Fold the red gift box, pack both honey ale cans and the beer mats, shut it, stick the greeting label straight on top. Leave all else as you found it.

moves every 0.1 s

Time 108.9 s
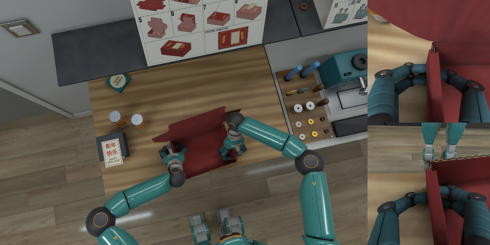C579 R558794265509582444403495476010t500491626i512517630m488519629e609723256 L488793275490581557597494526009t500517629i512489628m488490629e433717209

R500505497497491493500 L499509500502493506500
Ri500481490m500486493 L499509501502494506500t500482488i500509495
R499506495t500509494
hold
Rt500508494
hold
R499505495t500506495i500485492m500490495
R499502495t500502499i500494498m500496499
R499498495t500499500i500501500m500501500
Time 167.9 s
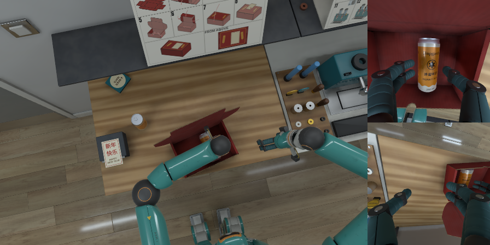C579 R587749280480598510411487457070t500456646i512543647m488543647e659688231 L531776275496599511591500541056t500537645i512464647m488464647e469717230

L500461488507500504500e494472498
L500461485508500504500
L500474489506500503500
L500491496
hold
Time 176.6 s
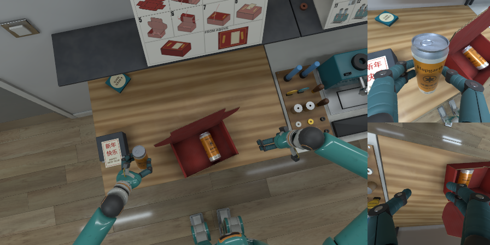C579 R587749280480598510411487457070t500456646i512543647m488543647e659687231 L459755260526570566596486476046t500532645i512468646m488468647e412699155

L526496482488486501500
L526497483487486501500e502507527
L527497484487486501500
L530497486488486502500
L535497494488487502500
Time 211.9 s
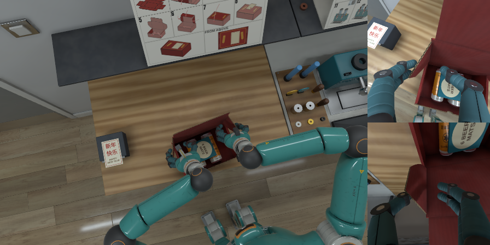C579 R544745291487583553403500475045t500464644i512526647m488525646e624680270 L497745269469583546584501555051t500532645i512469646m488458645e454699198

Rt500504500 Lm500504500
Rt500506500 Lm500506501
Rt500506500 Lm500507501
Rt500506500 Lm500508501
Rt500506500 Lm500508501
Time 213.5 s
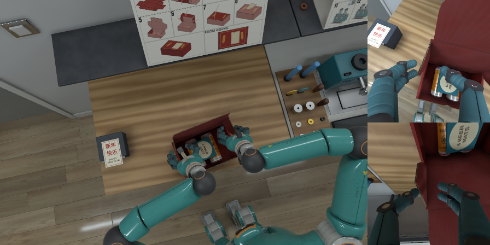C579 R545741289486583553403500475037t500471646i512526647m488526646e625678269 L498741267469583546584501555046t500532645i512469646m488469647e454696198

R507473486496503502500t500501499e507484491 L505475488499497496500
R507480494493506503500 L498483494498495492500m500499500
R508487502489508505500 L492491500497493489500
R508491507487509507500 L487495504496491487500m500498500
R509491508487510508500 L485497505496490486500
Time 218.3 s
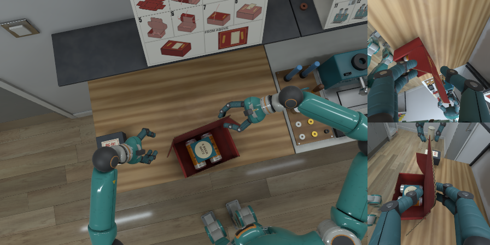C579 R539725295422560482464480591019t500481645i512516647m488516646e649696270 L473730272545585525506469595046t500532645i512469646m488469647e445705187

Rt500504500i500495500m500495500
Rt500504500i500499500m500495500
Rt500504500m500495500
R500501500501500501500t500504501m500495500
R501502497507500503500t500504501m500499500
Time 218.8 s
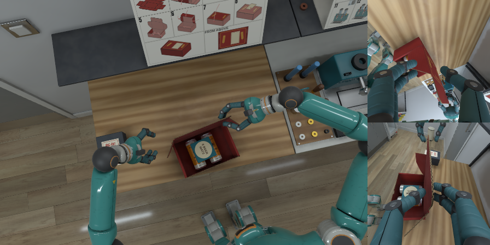C579 R539725295422560484464478591009t500486646i512515647m488510647e649696270 L473730273545585525506469595046t500532645i512469646m488469647e445705187

R503503494513500505500t500504500m500501500e515495493
R503502493516500506500t500506500e518496491
R503502493517500507500t500506500e517499492
R503503494517500507500t500505500
R503505494516500507500t500501499i500497499m500497499
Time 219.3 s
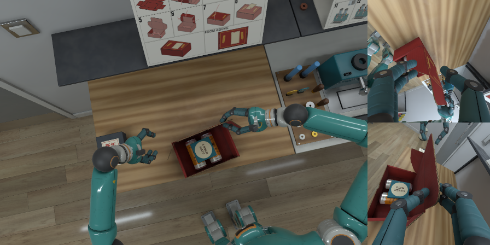C579 R540727292415553501469448579004t500493646i512516647m488511647e658695266 L473730273545585525506469595046t500532645i512469646m488469647e445705187

R503503494516500507500t500503497i500494498m500494498
R503505494516500506500t500505496i500491497m500493497
R502506495516500506500
R502506496516500506500t500506497i500490496m500496498
R502507497513500505500t500506497i500489496m500496498
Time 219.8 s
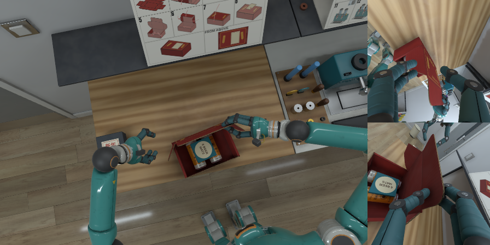C579 R541728290409539515477423559001t500494644i512517647m488507645e665694262 L473730272545585525506469595046t500532645i512469646m488469647e445705187

R502507497510500504500
R501508498508499503500i500487496
R501508498508499503500i500486495m500496499e504515502
R500510498510500503500e507528502 Le500500501
R500511499512500504500e508536502
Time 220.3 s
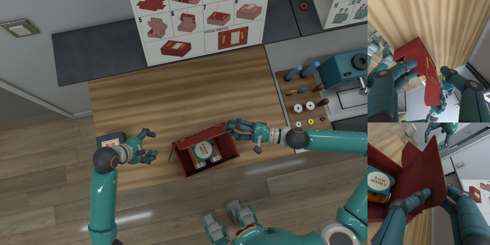C579 R541730288406528520483412543000t500496642i512519648m488507646e668700261 L473730272545585525506469595046t500532645i512469646m488469647e445705187

R500511501514501505500t500503499i500486495m500495498e506542502
R500513501516501506500 Le500497500
R499514502516501506500t500501500m500494497 L499501501499500500500
R500512504516501507500
R499514504516501507500
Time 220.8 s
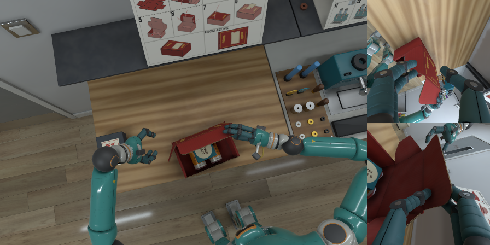C579 R542733287404512525493402518001t500497642i512521648m488508646e671723260 L473729272545586525506469595046t500532645i512469646m488469647e445704187

R499514505516502507500t500500501i500481493m500493497
R499513506517502507500
R499514507517502507500
R499515507516502506500t500499501i500480493
R499515507515502506500m500492497
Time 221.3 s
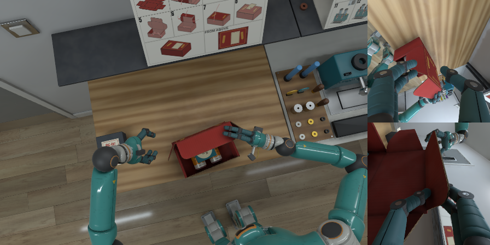C579 R541737287404489526507402483000t500496643i512517647m488509646e669749254 L473730272545586525506469595046t500532645i512469646m488469647e445704187

R500512506511502505500i500484494m500491496
Rt500502499i500488495
R500506505i500490496m500490496 L500500500
R500505505499501499500
hold
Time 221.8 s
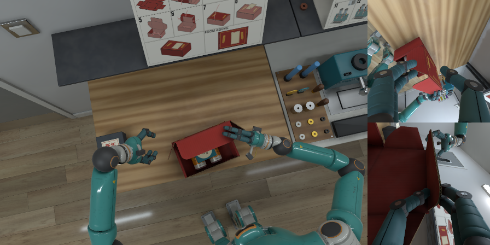C579 R541739288405484525510403476000t500495644i512514646m488509646e667758250 L473729272545586525506469595046t500532645i512469646m488469647e445704187

R501505504i500492497m500491496
Rt500501500i500496499m500496499
Rt500499500i500501500m500501500
R502505504t500498500i500502500m500502500
Rt500496500i500502499m500502499
R502504504t500495500i500501499m500502499
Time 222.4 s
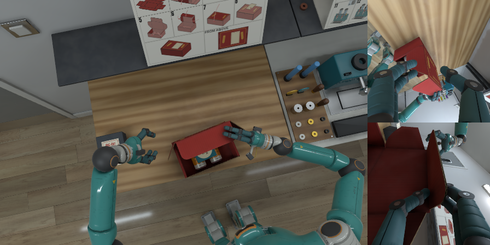C579 R541739288405484525510403476007t500493644i512520647m488514647e668758250 L473730272545586525506469595046t500532645i512469646m488469647e445704187

Rt500487501i500505499m500507499
R512500501t500479501i500514498m500517499
R525495497t500480502i500516498m500520499
R530492496501500500500t500486501i500514498m500513500
R527491497504498499500i500509498m500504500
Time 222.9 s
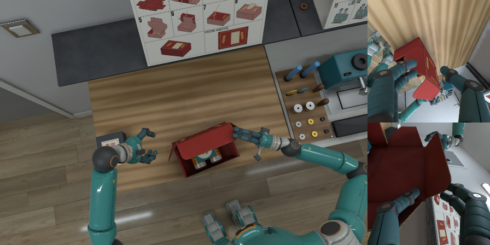C579 R548738287405485526509403477044t500473645i512536646m488530646e675755245 L473730273545586525506469595046t500532645i512469646m488469647e445704187

R520492500507495497500t500497500i500504499
R514494503511493496500i500497501
R511495506513492495500i500492502
R509495507514492494500i500489502
R508495507515492494500e501485507
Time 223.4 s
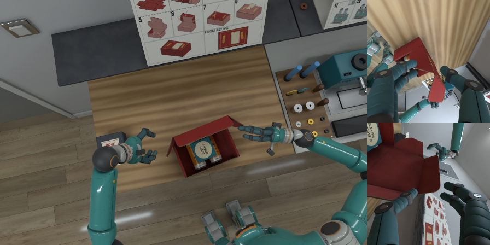C579 R558734287401490510505410458048t500468646i512536647m488531646e681743246 L473729272545586525506469595046t500532645i512469646m488469647e445704187

R508496507515491494500i500495500e499488507
R509496507515491494500e498486508
R508495506515491494500e497484509
R508496506514491494500
R508495506515491494500
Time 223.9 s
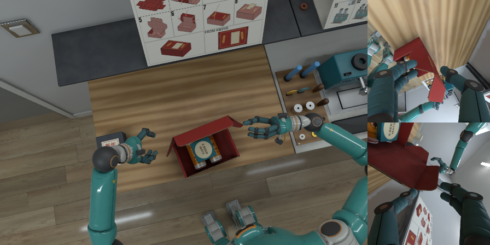C579 R563732290400501492504424435046t500468646i512531647m488531646e680736250 L473729272545586525506469595046t500532645i512469646m488469647e445704187

R508495506515491494500
R508495506515491494500
R508495506515491494500
R508494506515491494500
R506495506514491494500
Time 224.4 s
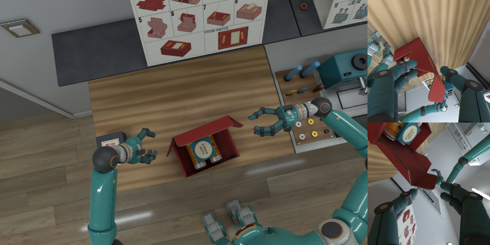C579 R567729293404517477510445417046t500468646i512531647m488531646e676730255 L473730272545586525506469595046t500532645i512469646m488469647e445704187

R505496506515491494500
R504497506515491494500
R502497506515491494500
R499498506515491494500
R497500506515491494500
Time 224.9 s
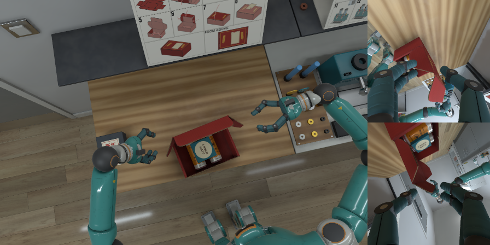C579 R569727296412535469520468407046t500468646i512531647m488531646e669725261 L473730272545586525506469595046t500532645i512469646m488469647e445704187

R496500506515492494500
R495500506515492494500
R495501506514491493500
R495501506514491493500
R495500506515491494500
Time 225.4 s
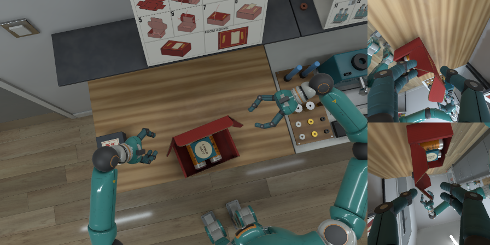C579 R567728299422553467532489406046t500468646i512531647m488531646e660721267 L473730272545586525506469595046t500532645i512469646m488469647e445704187

R495501506515491494500
R495501506515491494500
R494501505515492494500
R494500505515492494500
R495501505515491494500
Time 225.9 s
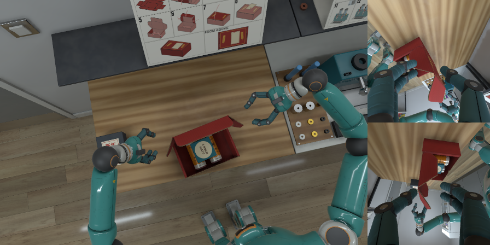C579 R564729303434570472547510413046t500468646i512531647m488531646e652716271 L473730272545586525506469595046t500532645i512469646m488469647e445704187

R495501506515491494500
R495501506515491494500
R495501505515491494500
R495501505515492494500
R496500503510494496500
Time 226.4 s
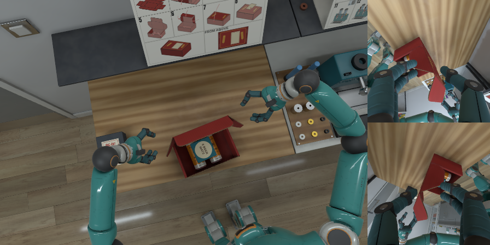C579 R562730306448584485565528429046t500468646i512531647m488531646e646712273 L473730272545586525506469595046t500532645i512469646m488469647e445704187

R498500501
hold
hold
R492515503498500500500 L508516504499502499500
R484530506496500499500 L516531508498503497500
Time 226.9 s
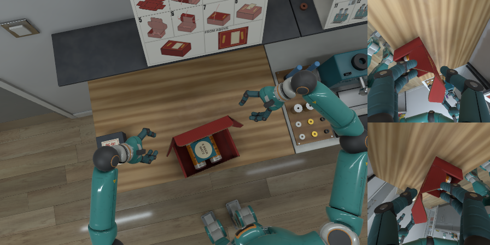C579 R560732307449585486567529432046t500468646i512531647m488531646e644712274 L474732273546585524507470595046t500532645i512469646m488469647e445705187

R481536507494499499500 L518537511497503497500
R482531505494499500500 L518532509497503497500
R484523498495500500500 L519524505497503497500
R486515493497500500500 L518515502498502497500
R488508488497500500500 L518507499498501498500
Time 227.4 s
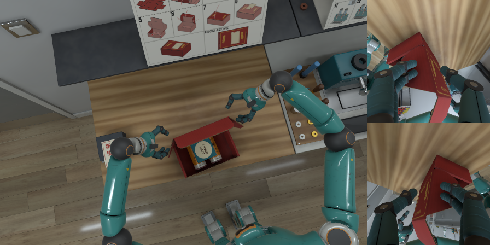C579 R551747307450584477568521430046t500468646i512531647m488531646e635720276 L485747277552584517510474596046t500532645i512469646m488469647e448713193

R489503484 L519503498498500498500
R488500483499500500500 L519501498499500499500
R488501484m500499501 L519501497501500500500
R494503482505500503500 L516503492506500502500
R502506480511500505500 L512506485511500504500
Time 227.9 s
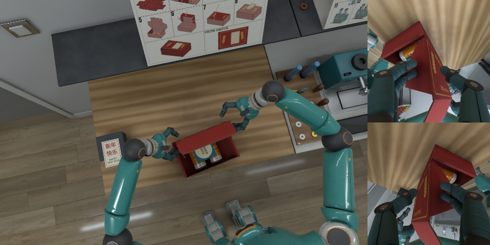C579 R545749299449583478568523431046t500468646i512531647m488532647e636722275 L494749275552583518510473596046t500532645i512469646m488468647e447715192

R507509479514500506500 L509508480515500505500
R508510479515500507500 L508509479516500505500
R508513480515499508500 L508513479516501505500t500499500
R509515481514498509500 L507516480515502504500
R509517483512498509500 L506519481515503502500t500494499i500503500m500504499
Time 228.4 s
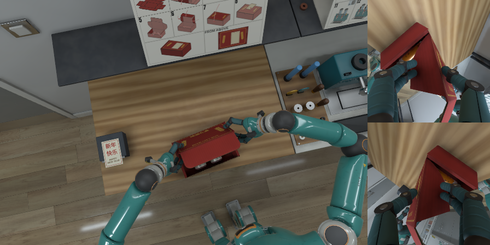C579 R549754289440580498565547440046t500468645i512531647m488531647e655726269 L498754265545580540514449585048t500534646i512469646m488468647e438717173

R509518486511497509500 L504519482515504501500t500491498i500505499m500506499
R510517490510496509500 L500519484513505501500t500488498i500507499m500508499e493504470
R511514494509496508500m500499499 L496517486511504501500t500489498i500505499m500506499
R507509497505498505500 L496510492506502500500t500493499
L498505497502501500500t500496499i500500501
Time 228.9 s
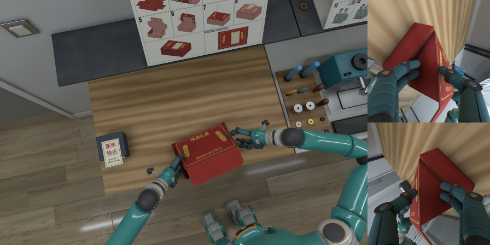C579 R554762283428569509559568456045t500468645i512531647m488531647e668729261 L498762257547569556520430569038t500529645i512475645m488473646e435719158

Lt500498500i500498501m500501500
Lt500499500m500500501
R502498500t500496500i500504500m500505500 L499501500t500499500i500497500m500499500
R510487499t500487500i500512500m500513500 Lt500499500m500498500
R516475497499500499500t500481500i500519500m500519500 Lt500499500m500498500
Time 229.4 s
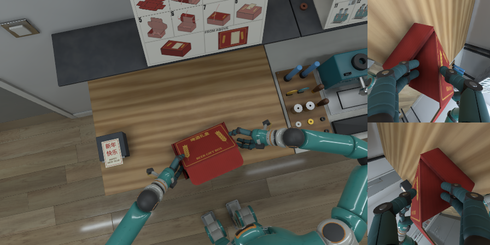C579 R556760283428568509559568456053t500465646i512534647m488534646e670728261 L498762257547568556521430568041t500531645i512472646m488472646e435720158

R513475496497503495500
R506480497495505491500m500510500
R498484497493507488500
R494487497492508486500 Lt500499500
R493488496491508485500
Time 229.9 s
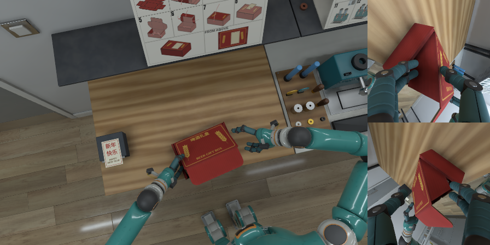C579 R558749281441580508563552443084t500449646i512550647m488550647e664719265 L498762257547568556521430568042t500531646i512472646m488471646e435720158

R493488496491508485500
R493488496492508486500
R493488496492509486500
R492489497491509485500
R490490497491508485500
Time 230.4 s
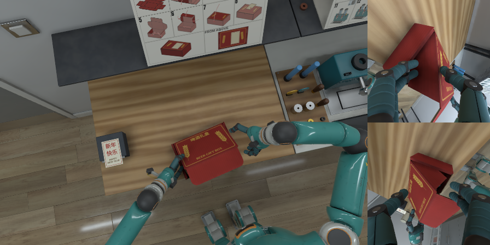C579 R555744279463593502563527427084t500449646i512550647m488550647e645713274 L498762257547569556521430568043t500531646i512472646m488471646e435720158

R487491496492508486500 Li500499501
R483492494492509486500
R478494493492509486500e454484504
R474496493492508486500e453477500
R472497492491508486500e453474496
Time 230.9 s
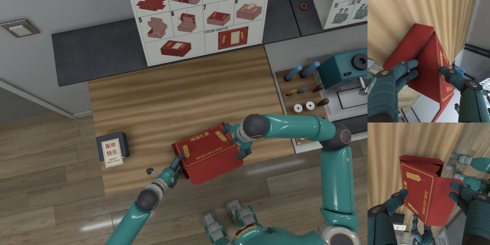C579 R545740275491599487552494415084t500449646i512550647m488550647e621705276 L498763257547568556521430568043t500531646i512470647m488471646e435720158

R472496492492509486500e452474492
R471498492492509486500e450477488
R473497493492508487500e452482485
R484498496496505492500e471489489
hold
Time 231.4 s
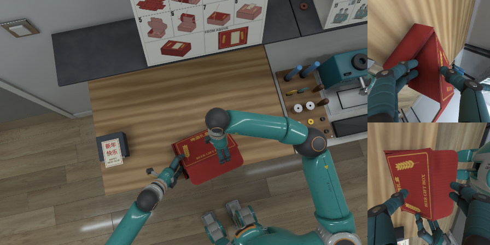C579 R532738271511596473536471411084t500449646i512550647m488550647e597694270 L498762257547568556521430568044t500531646i512470647m488470646e435720158

hold
hold
R499500500
R499502499t500506500i500496500m500496500
R500508496t500507500i500495500m500495500
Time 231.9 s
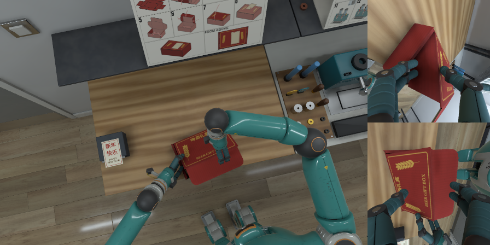C579 R532739271511596473536471411083t500450646i512550647m488550647e597694270 L498762257547568556521430568044t500531646i512470647m488471646e435720158

R501516494m500495500
R501519492t500502500i500495500m500495500
R501519492501499501500i500495500m500495500
R501519492
R502518492502500501500t500502500 L499498499
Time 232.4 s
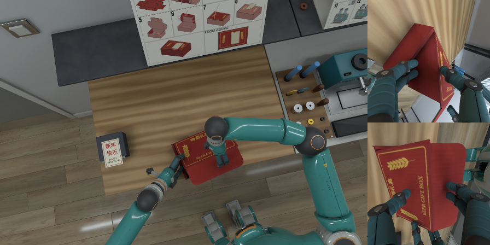C579 R532748267511596475537472411070t500455646i512542647m488542646e599698272 L498762257547568556521430568044t500531646i512470647m488471646e435720158

R502514494506500503500 L493487493
R501510496511500505500t500508500i500494500m500494500 L487475490500501501500t500501500i500499500m500499500
R501508496514500506500t500513498i500489499m500489499 L485479500499505503500
R501508498514500506500t500514498i500488499m500488499 L486490515498509504500
R500506500t500496500i500501500m500501500 L487498529497512506500
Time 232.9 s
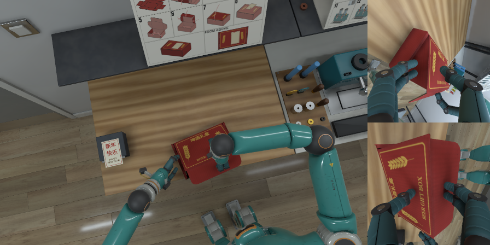C579 R533754264502600494538493408053t500467644i512537646m488537646e605697273 L492754257548571551528432568044t500531646i512470647m488469646e435716158

R500502502503500501500i500505500m500505500 L487503537497514508500
R499501502i500506500 L488506541497515508500
Ri500504500m500504500 L491506539497515508500
Rt500499500m500502501 L498508536497515508500
Rm500500501 L506512533497514508500
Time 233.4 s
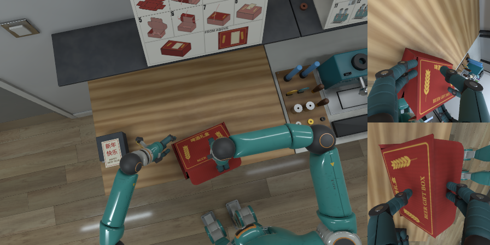C579 R532754265501600496538496408069t500458645i512544646m488544646e606697273 L487757277550580533556441559045t500532646i512470647m488469646e444721185

Ri500499500 L518518529497513508500
Rm500498500 L528521526498512507500
Ri500498500m500497500 L533522524498512507500
Ri500497500m500496500 L533522522498512507500
L531523520498511506500
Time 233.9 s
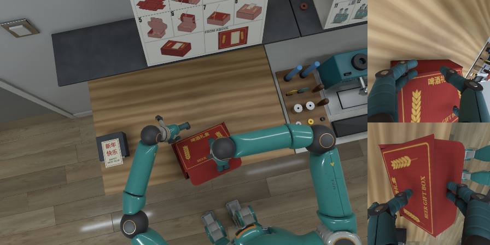C579 R532754265502600496538496408069t500458645i512544646m488544647e605697273 L502769291545588516576453545045t500532646i512470647m488469646e461723207

Ri500496500m500495500 L528522516498509505500
L521521509499506504500
Rm500494500 L514520502
Ri500496500 L509520498
Ri500495500m500494500 L507518496500500500500
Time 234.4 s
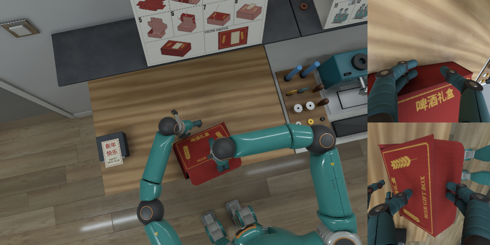C579 R532754264502600496538496408068t500458645i512542646m488543647e605697273 L513780294542590511582458538045t500532646i512470647m488469646e472727215

Rm500494500 L505511498
Rm500494500
Rm500494500 L500501500
Rm500494500
R500502502501501501500t500504500i500494500m500493500
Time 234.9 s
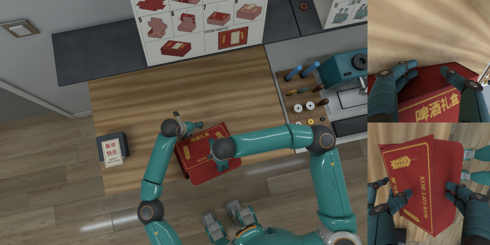C579 R532754264502600496539496408066t500458645i512541647m488542647e605697273 L514783294542590510582458538045t500532646i512470647m488469646e472729214

R500505502507501503500t500505500i500499500m500499500
R499508503514500506500t500505500m500500499
R499510504518500507500t500505500i500501500m500501500
R499510505519500507500t500501500
R498509505518500508500t500505499i500493500m500493500
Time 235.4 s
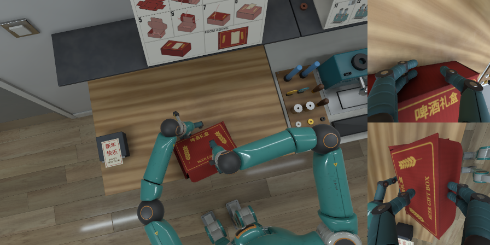C579 R532758266493598519538520410065t500464645i512546646m488546647e608695274 L513783294542590511582458538045t500532646i512470647m488469646e472729214

R498509505517500508500 L501500500500500500500
R498509504514501506500
R499509502510501504500e496499499
R499510502509500504500 Lm500502500
R499510501508500504500
